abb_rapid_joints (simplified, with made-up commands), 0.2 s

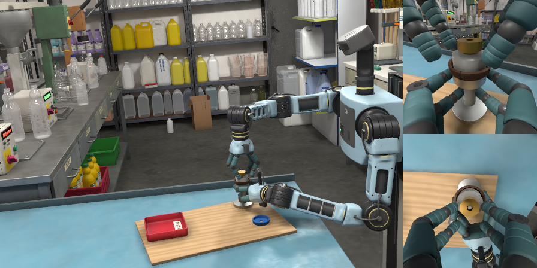R joints 91 -8 -80 53 -95 98 39, 514 75 143, -1 0 -100, -93 -36 0, 35, tips 18 -26 131, 19 26 131, -19 26 131, -19 -26 131. L joints 1 11 -6 109 -105 55 -150, 517 64 75, 54 -82 -18, -84 -54 -1, 45, tips 19 31 130, 19 -31 131, -19 -16 130, -19 16 130. Torso joints 646. Base. Camera 582 1732 771, 4 -96 -27, -100 -2 -8
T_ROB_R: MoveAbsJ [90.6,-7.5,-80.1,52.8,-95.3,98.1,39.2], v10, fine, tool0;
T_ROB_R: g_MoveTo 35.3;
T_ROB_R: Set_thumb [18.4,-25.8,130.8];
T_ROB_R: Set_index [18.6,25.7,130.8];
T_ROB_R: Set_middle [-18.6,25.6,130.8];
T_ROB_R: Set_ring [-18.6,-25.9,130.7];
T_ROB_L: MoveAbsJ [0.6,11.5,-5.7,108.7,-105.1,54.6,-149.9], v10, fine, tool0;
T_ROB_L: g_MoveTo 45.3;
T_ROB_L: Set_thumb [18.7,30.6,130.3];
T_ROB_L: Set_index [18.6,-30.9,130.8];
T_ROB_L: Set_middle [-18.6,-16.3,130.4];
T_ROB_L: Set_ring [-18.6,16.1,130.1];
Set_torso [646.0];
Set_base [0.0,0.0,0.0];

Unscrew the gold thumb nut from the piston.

T_ROB_R: MoveAbsJ [90.9,-9.6,-79.9,47.7,-96.1,97.8,72.1], v150, fine, tool0;
T_ROB_R: g_MoveTo 34.7;
T_ROB_R: Set_thumb [18.3,-26.3,130.8];
T_ROB_R: Set_middle [-18.6,25.8,130.8];
T_ROB_R: Set_ring [-18.6,-25.5,130.8];
T_ROB_L: MoveAbsJ [0.6,11.4,-5.6,108.6,-104.8,54.6,-150.2], v10, fine, tool0;
T_ROB_L: g_MoveTo 30.5;
T_ROB_L: Set_thumb [18.6,2.6,120.3];
T_ROB_L: Set_index [18.6,13.1,108.9];
T_ROB_L: Set_middle [-18.6,22.4,104.5];
T_ROB_L: Set_ring [-18.6,-20.0,108.1];
Set_base [-0.1,0.0,0.0];
